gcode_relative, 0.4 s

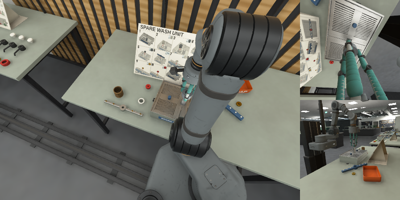R 411 155 989, 0 0 -100, -50 -87 0, 46. Base. Camera 2 192 1579, 46 17 -87, 35 -94 0

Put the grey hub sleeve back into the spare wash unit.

G91 G1 X-1.0 Y-0.3 Z-12.2 A0.0 B0.0 C0.0 S36.3
